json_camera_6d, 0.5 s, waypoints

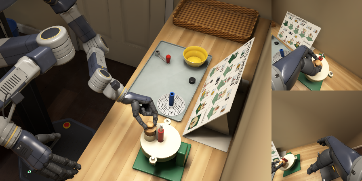R -188 165 879, 58 18 79, 55 64 -54, 96, tips 15 -12 123, 21 106 124, 4 106 125, -13 107 122, -28 104 102. L 50 119 1176, 35 94 -1, -91 33 -25, 11, tips 15 -29 124, 15 -64 125, 7 -45 63, -10 -43 56, -22 -42 51. Base. Camera 1997, -3 -64 -77
{"right": {"position": [-0.188, 0.165, 0.879], "rotation": [0.604, -0.748, -0.275, 0.546, 0.640, -0.541], "gripper": 0.096, "thumb": [0.015, -0.012, 0.123], "index": [0.021, 0.106, 0.124], "middle": [0.004, 0.106, 0.125], "ring": [-0.013, 0.107, 0.122], "little": [-0.028, 0.104, 0.102]}, "left": {"position": [0.050, 0.119, 1.176], "rotation": [0.230, -0.090, -0.969, -0.910, 0.334, -0.247], "gripper": 0.011, "thumb": [0.015, -0.029, 0.124], "index": [0.015, -0.064, 0.125], "middle": [0.007, -0.045, 0.063], "ring": [-0.010, -0.043, 0.056], "little": [-0.022, -0.042, 0.051]}, "base": [0.000, 0.000, 0.000]}

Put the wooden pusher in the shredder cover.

{"right": {"position": [-0.187, 0.164, 0.879], "rotation": [0.604, -0.748, -0.275, 0.546, 0.639, -0.542], "gripper": 0.096, "thumb": [0.015, -0.012, 0.123], "index": [0.021, 0.106, 0.124], "middle": [0.004, 0.106, 0.125], "ring": [-0.013, 0.107, 0.122], "little": [-0.028, 0.104, 0.102]}, "left": {"position": [0.051, 0.137, 1.198], "rotation": [0.227, -0.092, -0.970, -0.906, 0.346, -0.244], "gripper": 0.000, "thumb": [0.015, -0.032, 0.123], "index": [0.015, -0.061, 0.124], "middle": [0.007, -0.045, 0.063], "ring": [-0.010, -0.043, 0.056], "little": [-0.021, -0.041, 0.051]}, "base": [0.000, 0.000, 0.000]}
